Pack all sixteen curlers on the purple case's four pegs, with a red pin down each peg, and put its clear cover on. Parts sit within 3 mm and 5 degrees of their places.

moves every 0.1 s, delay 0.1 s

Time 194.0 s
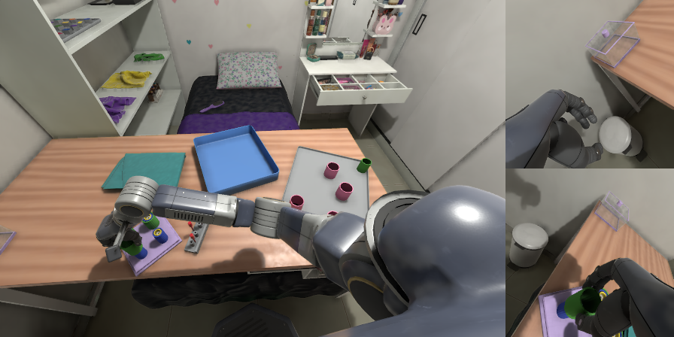C549 R415640298500600500400500498034t515522624i524570626m506571625r490543556l478542551e514614304 L358626241500600500598500481029t514475624i524431625m506431625r490460566l479461560e424630199 E474549

R502526500e507507496
R502522500
R502514500t502509499i499495499m500496499
R501507500t501503500i500498500m500499500
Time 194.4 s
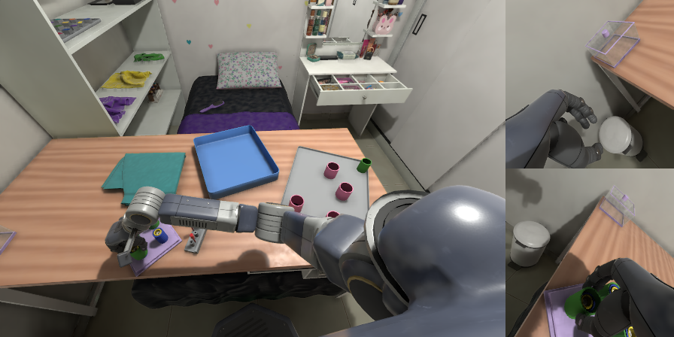C549 R415650298499600499400499497034t515522624i524570626m506571625r490543556l478542551e517617302 L358626241500600500598500481029t514475624i524431625m506431625r490460566l479461560e424630199 E474549

Rt500499500i500501500m500501500
Rt499498500i500502500m500502500
R502501499t499497500i500504500m500504500
Rt500496500i500505500m500505500
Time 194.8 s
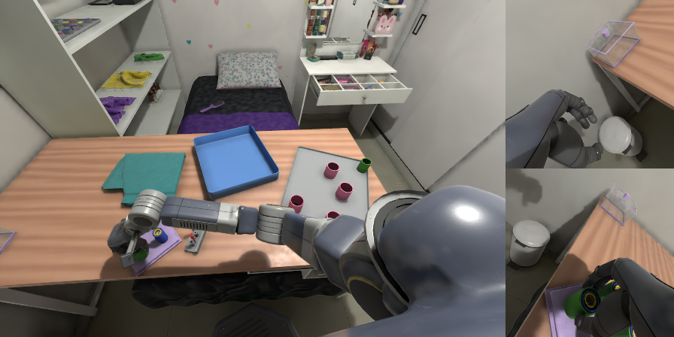C549 R415652298499600499400499498037t515520625i524572626m506572626r490543556l478542551e517617302 L358626241500600500598500481029t514475624i524431625m506431625r490460566l479461560e424630199 E474549

Rt500494500i500508500m500507500r500498504l500499504
Ri500506500r500499503l500499503
Rt500497500i500503500r500498507l501498506
Rr500500504l500500503
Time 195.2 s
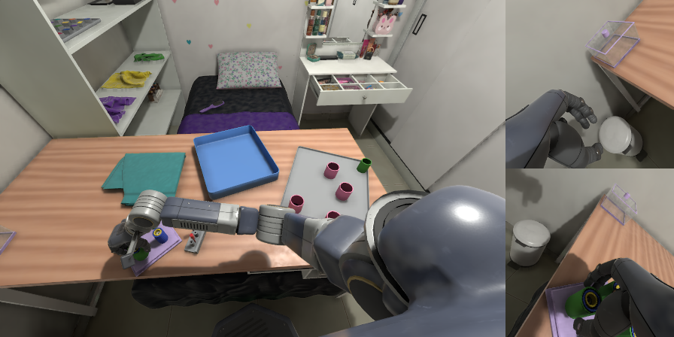C549 R415653298499600499400499498049t515515625i524579626m506579626r490542559l478541553e517617301 L358626241500600500598500481029t514475624i524431625m506431625r490460566l479461560e424630199 E474549

R501495500r500500504l500500503
R501488500r500500502l500500502
R504479501r500500502
R508472503
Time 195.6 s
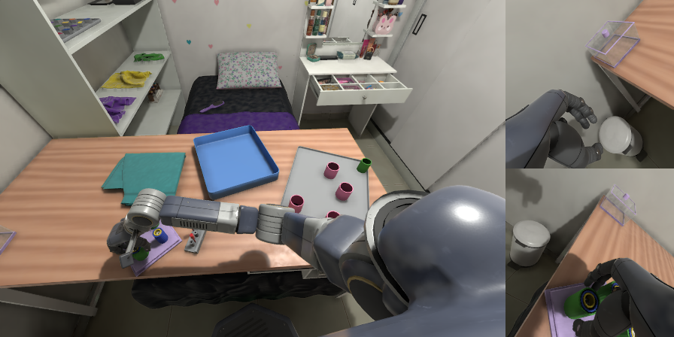C549 R415650298499600499400499498051t515513625i524580626m506580626r490541563l478540557e517617302 L358626241500600500598500481029t514475624i524431625m506431625r490460566l479461560e424630199 E474549

R519475508500501500500r500500502l500500501
R533485513500503500500r500499501
R543494518500506500500
R549498520500509500500r500499501l501499501e537517492
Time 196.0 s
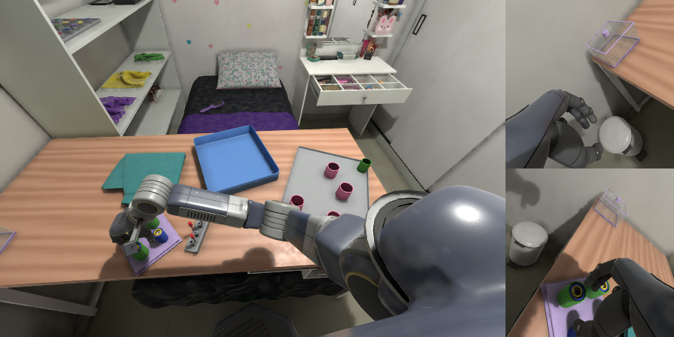C549 R423641302499600499400499500051t515513625i524580626m506580626r490541565l478540559e522618304 L358626241500600500598500481029t514475624i524431625m506431625r490460566l479461560e424630199 E474549

R552500521499510500500e538517488
R552500521499510499500
R551501522500510499500
R551501522500511499500
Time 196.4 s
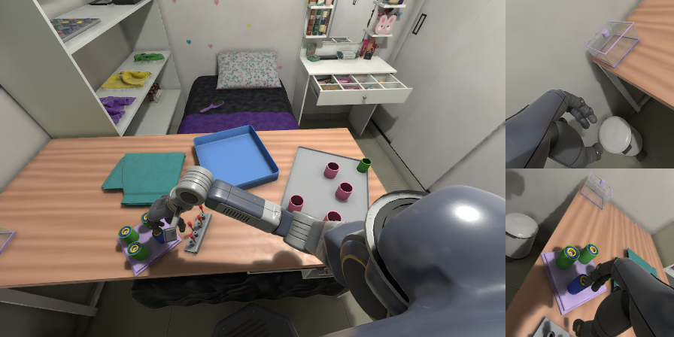C549 R444640311498600499401499514051t515513625i524580626m506580626r490540566l479539560e538626298 L357626241500600500598500481029t514475624i524431625m506431625r490460566l479461560e424630199 E474549

R552500522500511499500
R552500521500510499500
R552500522500510499500
R552500522500511499500
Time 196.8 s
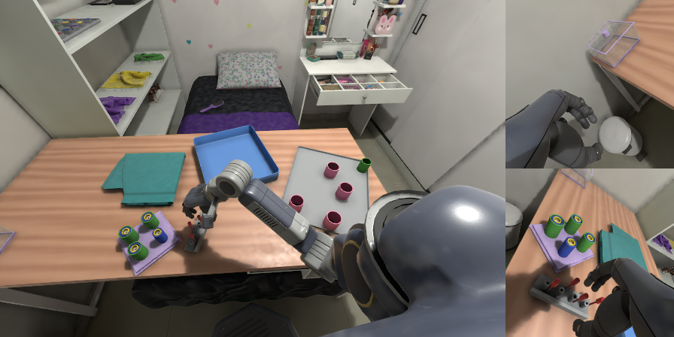C549 R466640321498600499405499530051t515513625i524580626m506580626r490540566l479539560e549632285 L357626241500600500598500481029t514475624i524431625m506431625r490460566l479461560e424630199 E474549

R552500522500511499500
R551500522500510499500
R551500522500510499500
R551501522500511500500
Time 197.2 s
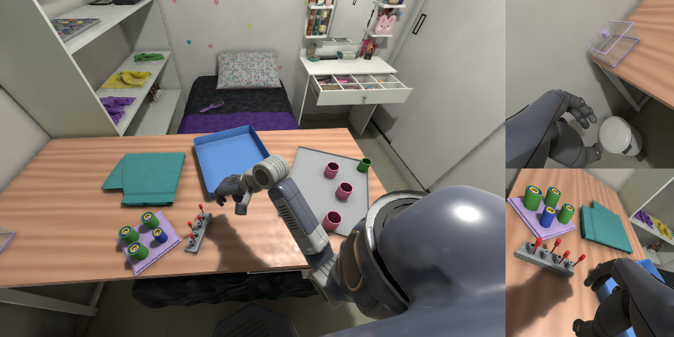C549 R488640331499600499411499545051t515513625i524580626m506580626r490540566l479539560e551634273 L357626241500600500598500481029t514475624i524431625m506431625r490460566l479461560e424630199 E474549

R551500522500511500500
R551500522500510499500
R551500522500510499500e508499503
R551500522500511499500e510498505
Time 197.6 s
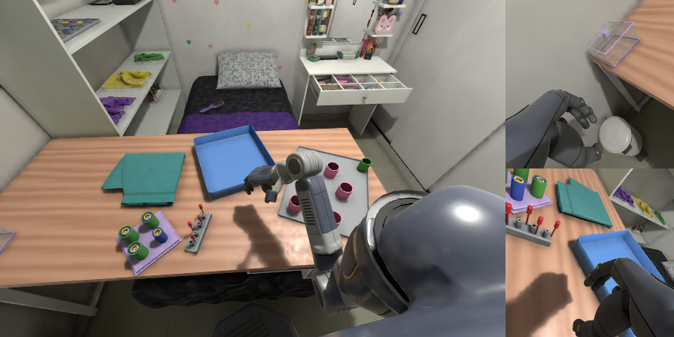C549 R510640340499600499419499559051t515513625i524580626m506580626r490540566l479539560e552635270 L357626241500600500598500481029t514475624i524431625m506431625r490460566l479461560e424630199 E474549

R551499521500511499500e510498507
R551499521500510500500e511497509
R551500522500510500500e512496511
R551500522501511499500e514495512
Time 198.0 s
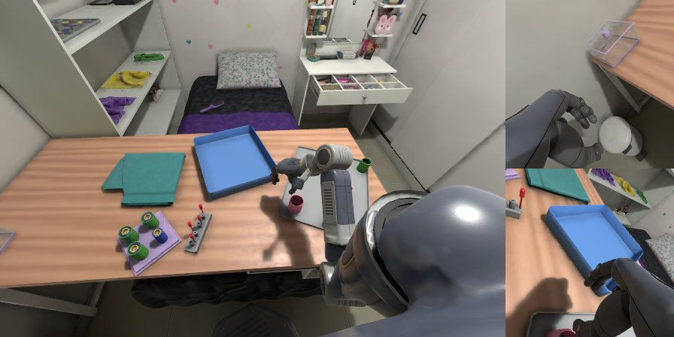C549 R532641350499600499429500571051t515513625i524580626m506580626r490540566l479539560e556634272 L357626241500600500598500481029t514475624i524431625m506431625r490460566l479461560e424630199 E474549

R550500521501511499500
R551499521500511500500
R551499522500511500500
R551499522500511499500
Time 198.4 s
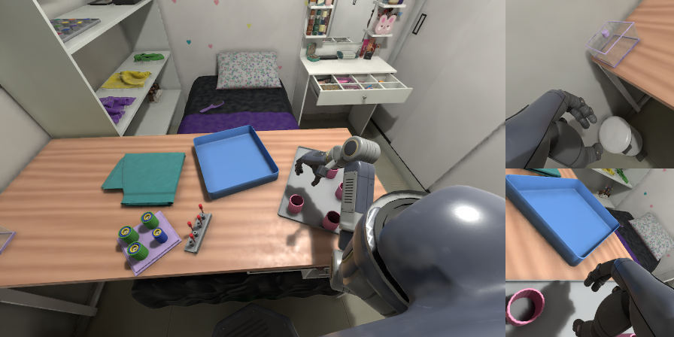C549 R554641360499600500442500581051t515513625i524580626m506580626r490540566l479539560e563631278 L357626241500600500598500481029t514475624i524431625m506431625r490460566l479461560e424630199 E474549

R550500521500510499500
R550500521501510499500
R550499521501511500500
R550499521501511500500
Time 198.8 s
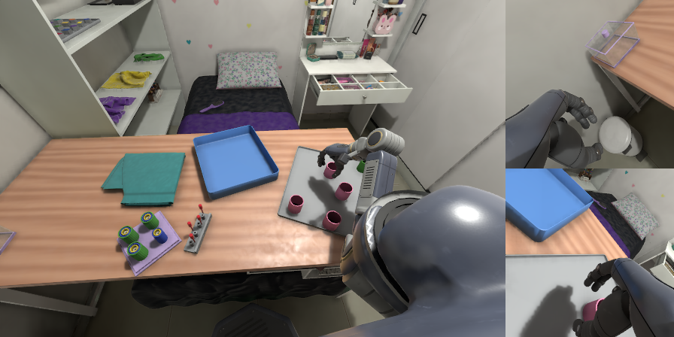C549 R576641370499600499455500590051t515513625i524580626m506580626r490540566l479539560e570627285 L357626241500600500598500481029t514475624i524431625m506431625r490460566l479461560e423630199 E474549

R550499521500511499500e521482515
R550499521500511499500e522480516
R551499521501510499500
R550500521501510499500
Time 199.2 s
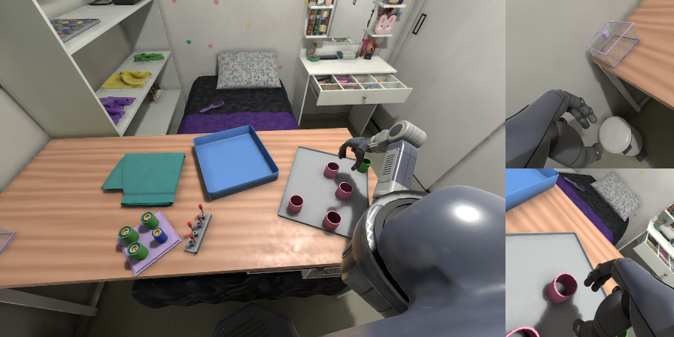C549 R598641379499600499471500596051t515513625i524580626m506580626r490540566l479539560e579619292 L357626241500600500598500481029t514475624i524431625m506431625r490460566l479461560e423630199 E474549

R547501520501510499500
R542505519501509499500
R530509513500507499500
R516511506500504499500
